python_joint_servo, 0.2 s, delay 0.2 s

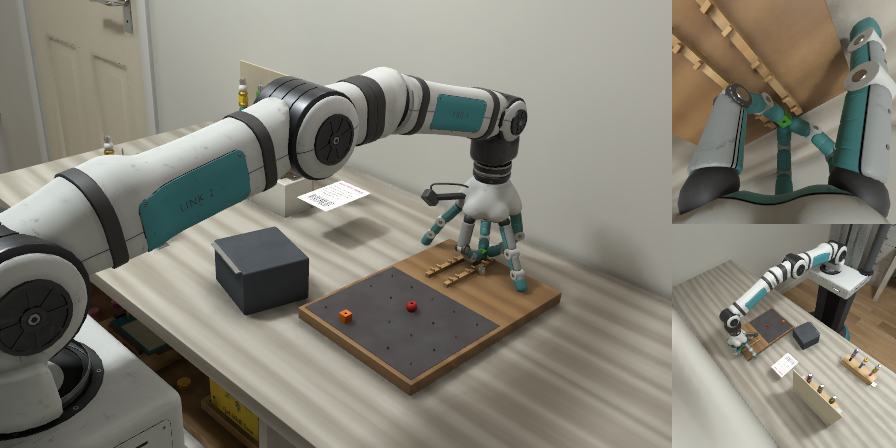R joints 0 73 33 0 71 3, 824 -6 26, 5 -1 -100, 100 -5 5, 12, tips 0 -14 132, 98 -32 141, 8 12 132, -8 11 132, -102 -33 139. Torso joints 615. Base. Camera -110 -565 622, 64 62 -46, 71 -70 3
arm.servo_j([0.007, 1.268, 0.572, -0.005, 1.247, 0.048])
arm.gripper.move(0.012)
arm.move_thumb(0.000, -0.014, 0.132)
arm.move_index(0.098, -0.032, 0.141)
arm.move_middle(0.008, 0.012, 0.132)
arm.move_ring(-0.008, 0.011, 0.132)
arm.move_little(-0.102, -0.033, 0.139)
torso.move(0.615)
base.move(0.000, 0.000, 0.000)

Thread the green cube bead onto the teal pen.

arm.servo_j([0.008, 1.271, 0.566, 0.001, 1.250, 0.046])
arm.gripper.move(0.000)
arm.move_thumb(0.000, -0.009, 0.128)
arm.move_index(0.093, -0.030, 0.144)
arm.move_middle(0.005, 0.007, 0.128)
arm.move_ring(-0.006, 0.007, 0.129)
arm.move_little(-0.100, -0.033, 0.140)
